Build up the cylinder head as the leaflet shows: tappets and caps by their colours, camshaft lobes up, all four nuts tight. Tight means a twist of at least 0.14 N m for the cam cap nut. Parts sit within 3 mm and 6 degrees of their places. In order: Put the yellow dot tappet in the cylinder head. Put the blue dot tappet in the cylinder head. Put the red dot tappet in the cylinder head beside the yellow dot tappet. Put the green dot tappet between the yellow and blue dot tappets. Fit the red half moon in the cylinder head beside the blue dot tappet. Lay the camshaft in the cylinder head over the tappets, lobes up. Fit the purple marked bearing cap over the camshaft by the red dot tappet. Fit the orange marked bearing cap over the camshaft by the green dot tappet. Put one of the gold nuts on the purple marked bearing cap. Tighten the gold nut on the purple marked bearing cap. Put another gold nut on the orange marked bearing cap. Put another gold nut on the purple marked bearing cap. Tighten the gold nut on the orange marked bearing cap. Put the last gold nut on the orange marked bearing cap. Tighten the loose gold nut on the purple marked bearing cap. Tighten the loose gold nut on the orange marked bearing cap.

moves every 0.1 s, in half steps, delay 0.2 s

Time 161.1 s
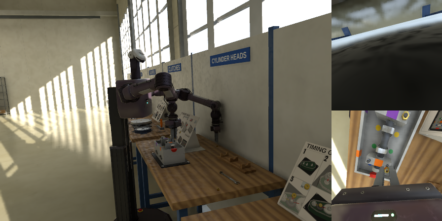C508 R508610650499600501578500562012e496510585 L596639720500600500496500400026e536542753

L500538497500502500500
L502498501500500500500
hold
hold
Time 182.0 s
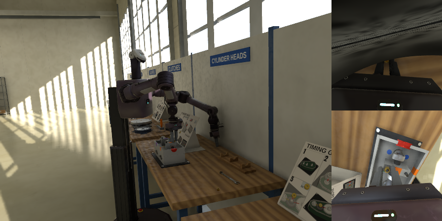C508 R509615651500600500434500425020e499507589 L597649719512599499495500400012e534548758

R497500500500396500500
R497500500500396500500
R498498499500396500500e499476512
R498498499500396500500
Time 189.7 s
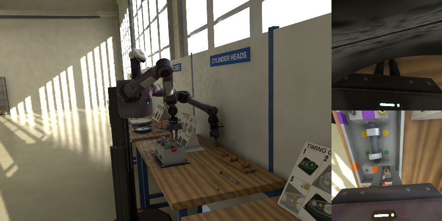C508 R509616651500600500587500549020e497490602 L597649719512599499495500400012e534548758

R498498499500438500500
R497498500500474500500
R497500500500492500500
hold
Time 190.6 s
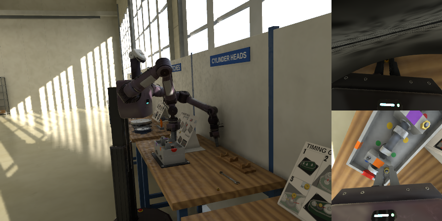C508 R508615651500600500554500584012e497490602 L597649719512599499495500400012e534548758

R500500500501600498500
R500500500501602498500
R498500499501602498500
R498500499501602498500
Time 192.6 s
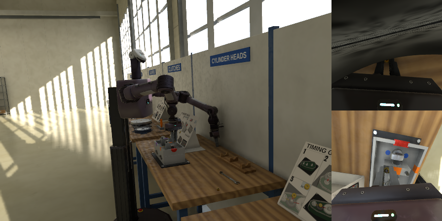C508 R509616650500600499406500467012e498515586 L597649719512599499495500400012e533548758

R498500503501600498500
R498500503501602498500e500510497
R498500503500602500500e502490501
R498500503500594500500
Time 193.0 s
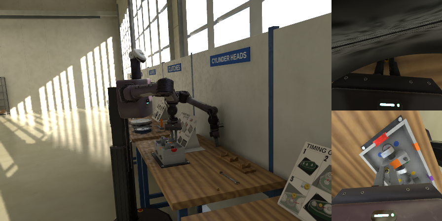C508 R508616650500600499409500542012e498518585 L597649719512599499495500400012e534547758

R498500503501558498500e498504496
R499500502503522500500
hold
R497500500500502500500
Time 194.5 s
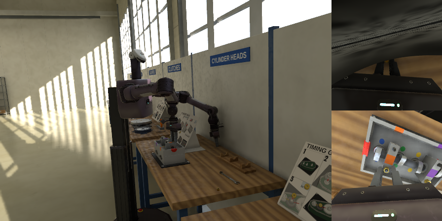C508 R509616651499600500436500577022e498518585 L597649719512599499495500400012e534548758

R499478452500492500500 L494442481500510500500
R502496421500488500500 L491432468500518500500
R502510404500484500500e434496435 L490430457500524500500e511466486
R502516397500480500496e427498438 L490430453500528500500e512462481
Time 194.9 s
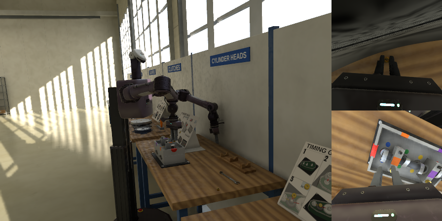C508 R509612641499600499433500574026e490515576 L596638715512599498487499401012e534543761

R502520394500476500500e426506445 L491434456500532500500
R502524397500472500500e426510449 L489442462500534500500
R504524398498468499500e433510462 L486450465500534500500
R504524401498466499504e437510468 L484456471500532500500
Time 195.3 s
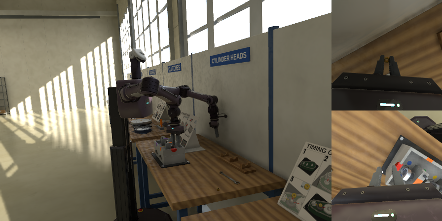C508 R511616618499600500420499560022e474516563 L595624705511599495464499407012e536535759

R502520407498464499500e440520473 L481460476500530500500
R502520411498464499500e448524479 L478462476500530500500
R500520413500462500500 L472464477500530500500
R502520414500462500500 L470466477500530500500e502466494
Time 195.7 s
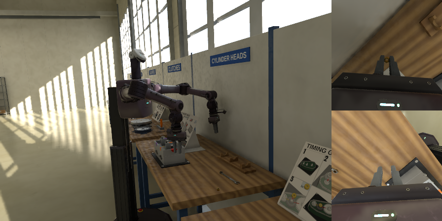C508 R512621599500600500409500540022e463518557 L592616700510599493445500416012e536531758

R504520415498464499500e473518492 L464466478500530500500e501454496
R503520412498464499500 L457466478500530500500e499448494
R501522408499464502500 L444466478500532500500e496456502
R505520404498464499500e491516498 L434462478500534500500e495464504
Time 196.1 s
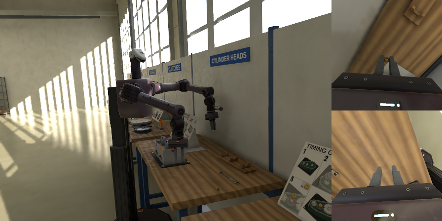C508 R513626580500600500401500514026e453522554 L585608694509599491427500431012e536524759

R503522402498466499500 L423464480500530503500e493460502
R501524398498470499500 L414466481500524503500e492466507
R504522398498474499500 L412472484500516500500e494478505
R503522402500478500500 L414478488500510500500e492472504
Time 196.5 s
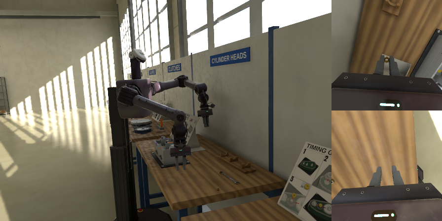C508 R514632558500600500401500487026e450525553 L570600688506599489413500450012e535514760

R505518414500482500500e531518506 L414486495e492474504
R504516425498488499500e528522506 L413494502e495492506
R501512448498492499500 L409506512e496504515
R501506466498494499500 L407516518e498508513
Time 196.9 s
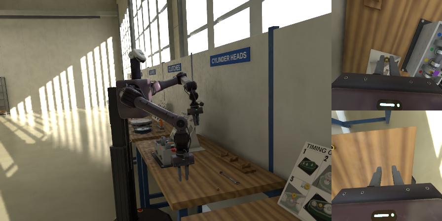C508 R516637536500600500404500472026e454527554 L550596685506599489410501456012e533508763

R499500484 L416522519e500512510
L428524516e503512502
L449520512
L467516508
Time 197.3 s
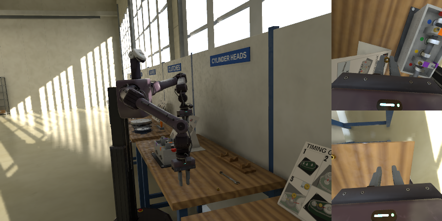C508 R516638529500600500405500469026e457529555 L532600688506599489410500456012e532509766

L482510504
hold
hold
hold
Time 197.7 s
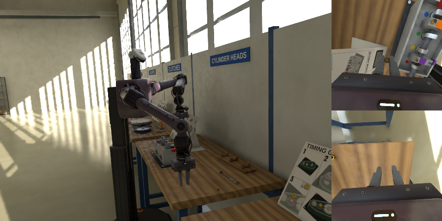C508 R516638529500600500405500469026e457529555 L525603689505599489410500456012e532511765

hold
hold
R496496505 L499500504
L501500506
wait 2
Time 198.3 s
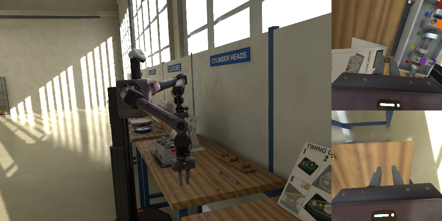C508 R516638530500600500405500469026e457529555 L526603689505599489410500456012e532511766

hold
B499498503
B496491512
B492481525
B488470538
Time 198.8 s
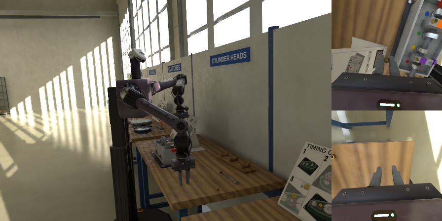C508 R517638530500600500405500468026e458529554 L525603690505599489411500455012e530511766

B485461549
R494500495 B483453558
B481448565
B480446569
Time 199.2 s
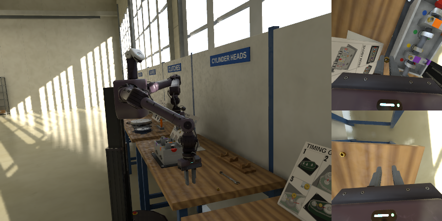C508 R525638530500600500409500458026e463529547 L517603689506599489416500446012e515511766

B480445570
B481447568
L498500503 B482451563
B484457555
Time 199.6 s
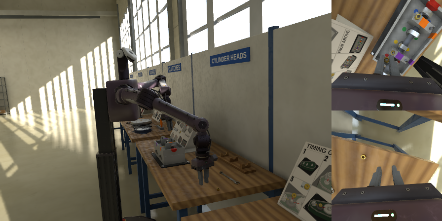C508 R545638530500600500421500438026e483529533 L500603683509599492431500428012e476511757

B487465545
B490475533
B494485520
hold
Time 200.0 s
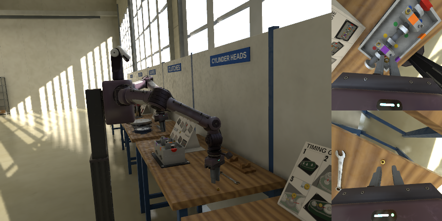C508 R557638533500600500431500428026e493529528 L490603678510599493442500419012e459511749

hold
hold
hold
hold
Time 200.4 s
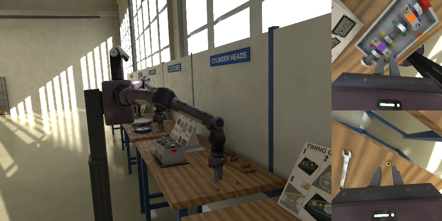C508 R560638535500600500434500425026e496529527 L488604678510599493445500417012e454512747

hold
hold
hold
hold
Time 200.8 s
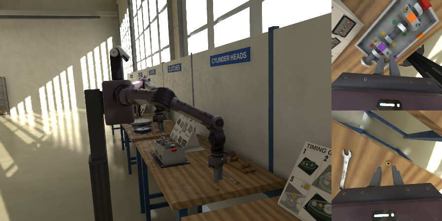C508 R560638534500600500434500425026e496529527 L487603677510599493445500417012e455511747

R494514501
R491532496
R491538496
R494534498
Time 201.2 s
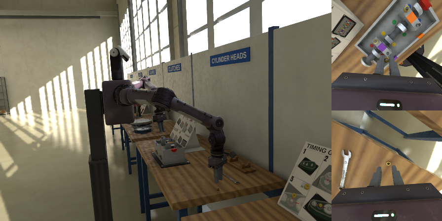C508 R559639535500600500434500425026e496530527 L487603678510599493445500417012e454511747

R496528499
R497520500500500500474
R496510502
hold
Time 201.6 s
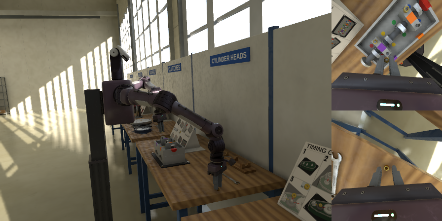C508 R558648533500600500434500425026e498534529 L488603677510599493445500417012e455511747

hold
hold
R499498502
hold
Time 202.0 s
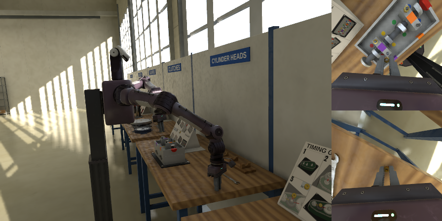C508 R558649534500600500434500425012e498534529 L487603677510599493445500417012e455511747

hold
R497480500498498499500 L494514505
R497464500 L488528509500498500500
R496454502500492500500 L490530510500496500500
R494454501500488500500 L494526505
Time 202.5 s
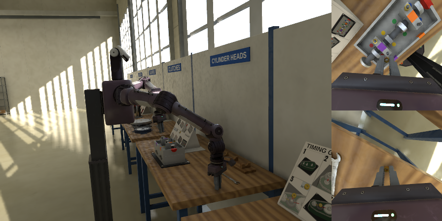C508 R558646534500600500434500425012e497532528 L487607678510599493445500416012e454513747

R497480500500490500500 L496514502
R497510500500494500500 L497504500
R497514500500496500500
hold
